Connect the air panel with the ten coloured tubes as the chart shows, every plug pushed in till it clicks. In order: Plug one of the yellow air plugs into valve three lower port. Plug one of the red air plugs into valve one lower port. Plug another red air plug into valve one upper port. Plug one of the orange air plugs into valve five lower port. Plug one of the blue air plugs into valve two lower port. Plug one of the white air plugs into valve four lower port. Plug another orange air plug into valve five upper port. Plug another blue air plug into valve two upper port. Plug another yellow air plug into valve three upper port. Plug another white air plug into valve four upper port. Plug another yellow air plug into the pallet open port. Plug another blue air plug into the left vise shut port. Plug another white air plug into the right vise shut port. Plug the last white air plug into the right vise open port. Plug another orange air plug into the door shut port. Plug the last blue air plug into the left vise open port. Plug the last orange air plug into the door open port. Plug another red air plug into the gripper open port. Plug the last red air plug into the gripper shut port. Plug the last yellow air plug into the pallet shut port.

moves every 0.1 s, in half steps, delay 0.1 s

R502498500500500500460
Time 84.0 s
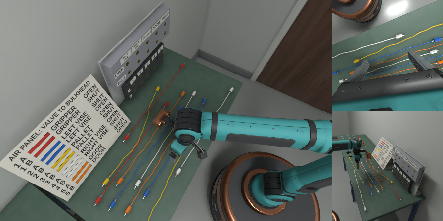C561 R516700313500600500438500422110

R497494512503506503460
R491486531507516508460
R480486557514528513460
R471492580519538518464
R462502598524548520500
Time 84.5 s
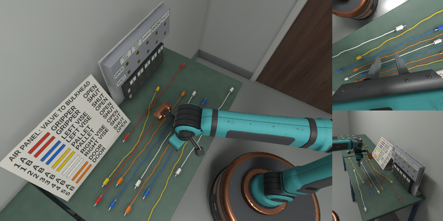C561 R513698322494600507427500432023

R460506610528554520500
R457510615533556519500
R456510617535556518500
R454512617538556514500
R454512619538556512500
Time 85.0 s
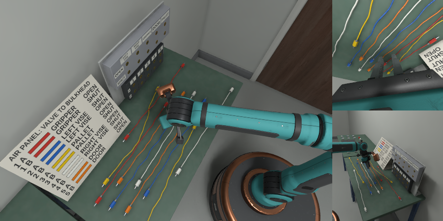C561 R503701348489593535405500470023

R455514621539556508500
R455514621540556505500
R455514623541558501500
R455516625542558497500
R459518622539554492500
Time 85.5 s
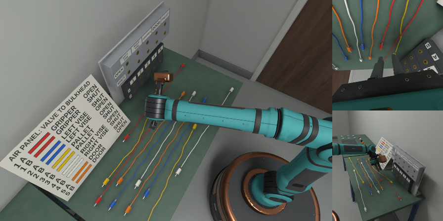C561 R492705376509578562401500515023

R466520618535548491500
R480522604526538491500
R493522589520528492500
R504518566513518495500
R509514545
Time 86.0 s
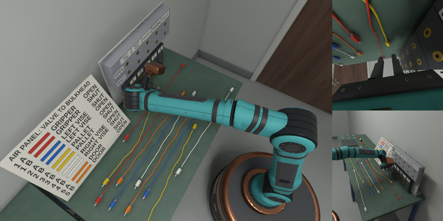C561 R487710398533564570409500542023

R509508526
hold
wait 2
R502498500
hold
hold
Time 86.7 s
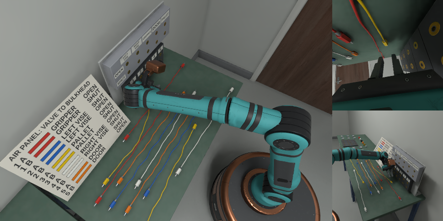C561 R488711402534563570410500543023

R504496501
hold
hold
R504496501
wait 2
R505516505504498499500
R506536511507494495500
R507552514509492496500
R506554511509492496500
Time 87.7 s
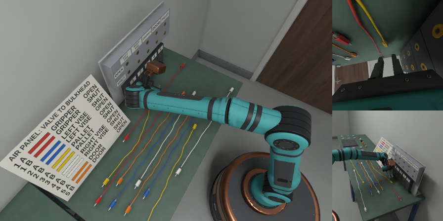C561 R489715403533560573409500541023

R507544508
R503532503
R504516501
R504506501500500500477
hold
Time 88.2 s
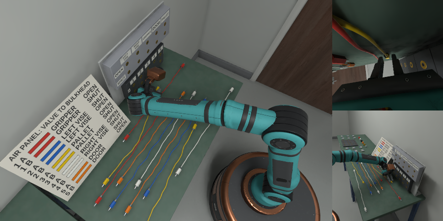C561 R489724404532557575408500539023

R502498500
hold
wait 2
R504472499500496502500
R506448499500490502500
R515430499500476502500
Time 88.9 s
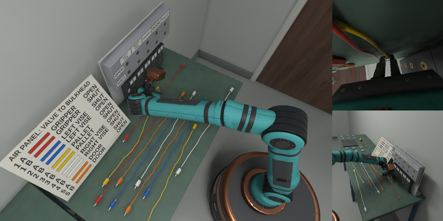C561 R489722404531557576407500538014

R521434498497460503500
R527450498495446503500
R527470498493438505500
R524486501493434503500
R520492502493434503500
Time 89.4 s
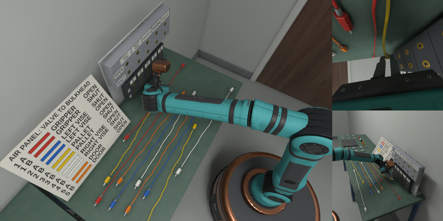C561 R494711404502560580400500503014

R515496505494432501500
R513498507496432501500
R508500512498432502500
R505500513498436502500
R501500515502444502500
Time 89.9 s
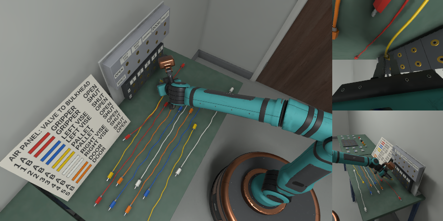C561 R496711406462563568412499452014

R497502512503452503500
R496502511505460505500
R493502513503466505500
R491502514505470505500
R487504514505474505500
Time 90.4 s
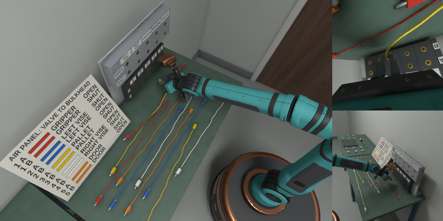C561 R495712409440561552434499425014

R483504515505478505500
R475504519503484505500
R466506523503488503500
R467506521502492502500
R474504515
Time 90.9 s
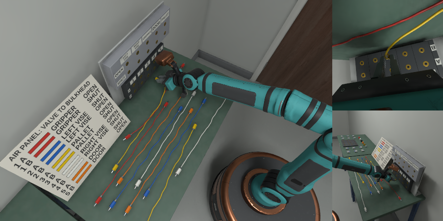C561 R489714413431557545445500416014

R486500509
R493498503
hold
hold
hold
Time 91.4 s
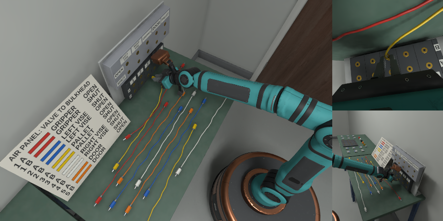C561 R486714415430557544446499416014

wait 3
R501498496
hold
hold
R502496498
hold
hold
R495498505
R487498512502502498500
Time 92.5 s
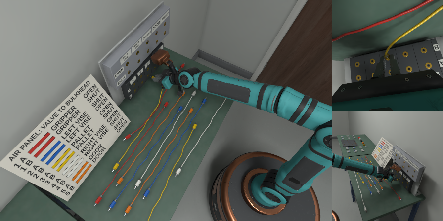C561 R486714415430557544446499416014

R483498515
R483498513
R488498510502500502500
R492498507501500504500
R495498505503500505500
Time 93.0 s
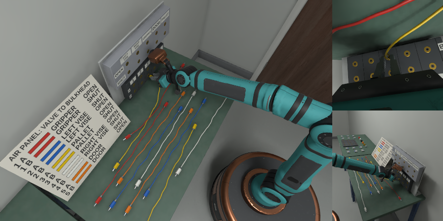C561 R483714417431557545446501416014

hold
hold
R498496502
hold
hold
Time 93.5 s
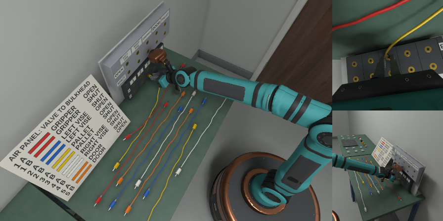C561 R483714418430556545446500416014

R495496503
R490496506
R484496509
R481496512
R479498514
